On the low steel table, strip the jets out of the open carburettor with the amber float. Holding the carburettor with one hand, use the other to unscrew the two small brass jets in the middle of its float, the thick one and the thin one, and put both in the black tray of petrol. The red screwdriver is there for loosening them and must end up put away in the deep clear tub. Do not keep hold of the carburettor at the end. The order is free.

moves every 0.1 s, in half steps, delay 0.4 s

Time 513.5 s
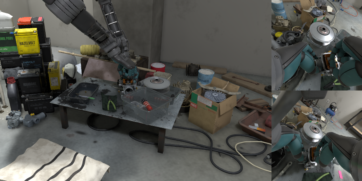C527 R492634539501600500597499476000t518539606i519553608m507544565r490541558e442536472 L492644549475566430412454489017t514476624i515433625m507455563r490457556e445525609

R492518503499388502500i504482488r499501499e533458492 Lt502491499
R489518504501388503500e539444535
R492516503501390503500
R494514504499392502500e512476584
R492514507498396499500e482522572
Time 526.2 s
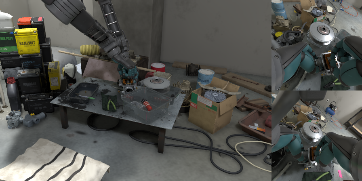C527 R492634538500600500594500465000t517540606i519554608m507544570r490540561e441536474 L492644548475566429412454489017t515476624i515433625m507455563r490457556e445525609

R496500498
hold
Rm500501498r500501499
hold
hold
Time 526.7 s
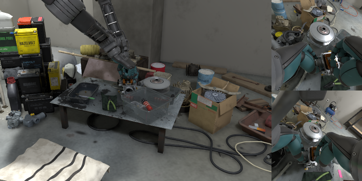C527 R492634538500600500594500465000t517540606i519554609m507544565r490542557e442536474 L492644548475566429412454489017t515476624i515433625m507455563r490457556e445525608

R493508501
R491514500500494500500
R491516500500456500500
R491516500499414502500e527480437
R493516496499394502500e535466435
R495516497499390502500e536458449
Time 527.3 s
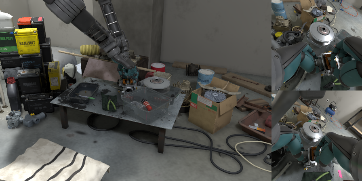C527 R492634538501600500594499467000t517540606i519554608m507545563r490543556e441536474 L492644548475566429412454489017t515476624i515433625m507455563r490457556e445525608

R493516501498390504500t502518489i504483489r500501499e532460467
R489516504500388504500
R489516504501388503500
R492516503502390501500
R491514505500392500500e509478585
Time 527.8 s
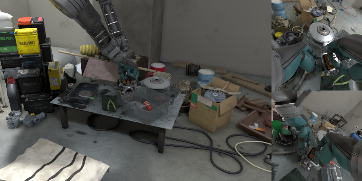C527 R493634538501600499585500552000t518539605i519554607m507545563r490543556e450526460 L492644548475566429412454489017t515476624i515433625m507455563r490457556e445525609

R490512502497398501500e481522569
R488514496495432502500
R489514495496472503500
hold
hold
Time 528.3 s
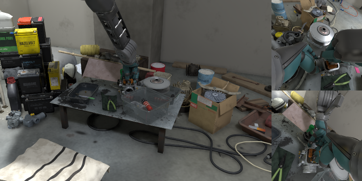C527 R494634539501600501504499600000t518539605i519554607m507545563r490543555e456517473 L492644549475566429412454489017t515476624i515433625m507455563r490457556e445525608

R493512496
R494508499
R496506500
R497504501e496508494
Re495508493
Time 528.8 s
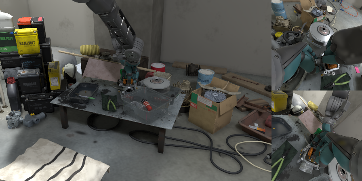C527 R494634539500600500492500600000t518539605i519554607m507545563r490543555e455519476 L492644549475566429412454489017t515476624i515433625m507455563r490457556e445525608

hold
R498504499
hold
hold
hold
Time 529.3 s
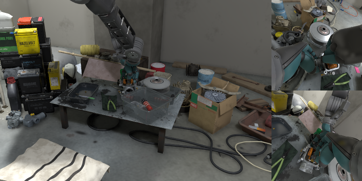C527 R494634539500600500492500600000t518540606i519554608m507545563r490543555e454519476 L492644549475566429412454489017t516476624i515433625m507455563r490457556e445525609

R497502501t502514491i503487491
Rt501505497i501495497
Rt500499500i500501500
R498502499t500497500i500503500
Rt500494500i499506500
Rt500493500i499507500m500499505r500498504
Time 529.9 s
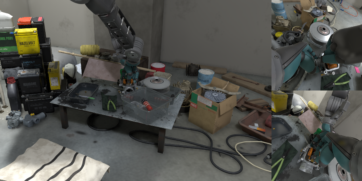C527 R493634539500600500492500600000t518540606i519554608m507545563r490543555e455519475 L492644549475566429412454489017t516476624i515433625m507455563r490457556e445525609

Rt500496500m500498507r500497506
Ri500502500m500498508r500498507
Rm500500506r500499506
Rm500501504r500500505
hold
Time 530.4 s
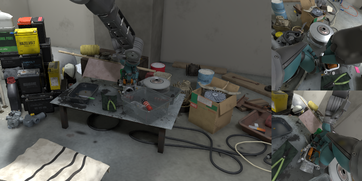C527 R493634539500600500492500600004t518533606i518561608m507544567r490541559e454520475 L492644549475566429412454489017t516476624i515433625m507455563r490457556e445525609

hold
R499502502m499500501
R499504502t499505500i500495500
R497504501m500500501
Rt500504500
Ri501495500
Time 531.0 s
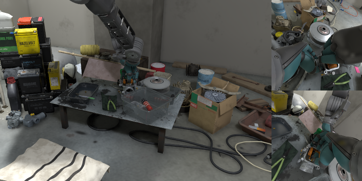C527 R493634539500600500492500600005t518533606i518561608m507544573r490541566e454520476 L492644549475566429412454489017t516476624i515433625m507455563r490457556e445525609

Ri501495500
Rt500501500i501495500
Rt500498500i500499500
Rt500501499i500498498m500500498r500500499
Rt500502498m500500497r500500497
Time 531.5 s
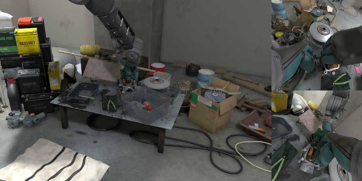C527 R493635539500600500492500600000t517538606i519555608m507544574r490541566e454520476 L492644549475566429412454489017t516476624i515433625m507455563r490457556e445525609

Rt501504498i501496497m500500497
Ri501496498m500500497r500500497
Rm500500497r500500497
Rt500502500m500500497
Rm500500497r500500497
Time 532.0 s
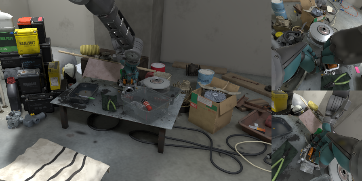C527 R493635539500600500492500600000t517538605i519553608m507544572r490541564e454520476 L492644549475566429412454489017t516476624i515433625m507455563r490457556e445525609

Rm500500497
hold
Rm500500497r500501498
hold
Re495506491
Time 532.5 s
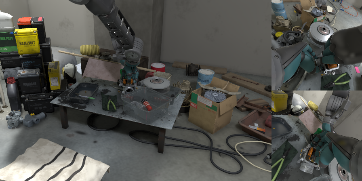C527 R493635539500600500492500600000t517538605i519553608m507544568r490541560e454520476 L492644549475566429412454489017t516476624i515433625m507455563r490457556e445525609

R498498499
R498496499
R500496500
R500496500e499500488
R500494500
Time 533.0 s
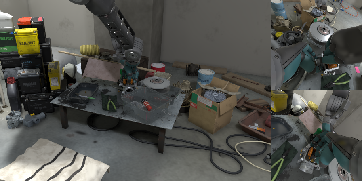C527 R493635539500600500492500600000t517538605i519553607m507544564r490542557e454520475 L492644549475566429412454489017t516476624i515433625m507455563r490457556e445525608

Rt501503498i500496498m500501500r500501500
hold
R499498502
Rt501503499i501497499m500500501
hold
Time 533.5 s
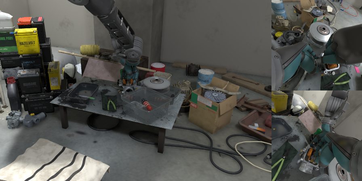C527 R493633539500600499492501600000t517538606i519552607m507544564r490542557e454520473 L492644548475566429412454489017t516476624i515433625m507455563r490457556e445525609

Rt500502499i500498499m500500502r500499501
Rr500499502
Rm500499502
R502500501r500500502
hold
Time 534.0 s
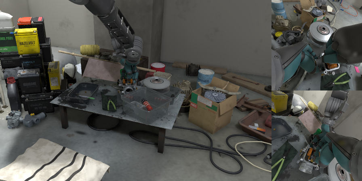C527 R493633539500600499492500600000t518538606i520552608m507545565r490543557e455520473 L492644548475566429412454489017t516476624i515433625m507455563r490457556e445525608

R501500503
hold
hold
R498488499501506498500
R496476498501512498500
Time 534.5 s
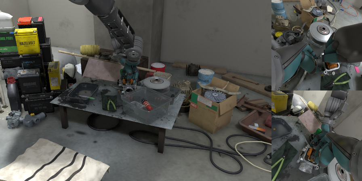C527 R494633539500600500492500600000t518538606i519552608m507543567r490542560e455520473 L492644548475566429412454489017t516476624i515433625m507455563r490457556e445525608

R495472493501516498500
R487476489502518501500
R473482482502526501500
R460488478500532500500
R450494475500536500500
R448496479500534500500
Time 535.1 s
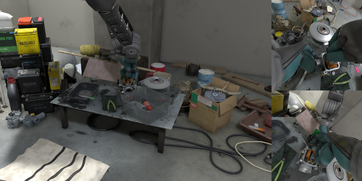C527 R493629538501600500501500600000t518538606i519552608m507543567r490542560e459513466 L492644548475566429412454489017t516476624i515433625m507455563r490457556e445525608

R449500486500528500500t500503499m500500501
R448504497500518500500i500497499e499498488
R445512508500510500500t501504498i501497498m500501499r500500499
R443516516502506501500t500502499i500498499m500501499e490524497 Lt499491498
R443518521502504501500e484536492
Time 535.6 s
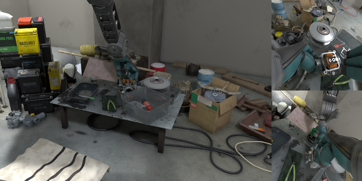C527 R481626532501600500530500595000t518538606i519552608m507543567r490542560e461506455 L492644548475566429412454489017t516476624i515433625m507455563r490457556e445525608

R443518521500504500500m500500501r500500501e480542490
R442518523e475546488
R443518521500504500500e473546491
R443518521500504500500e470548492
R443520521500504500500e470546494
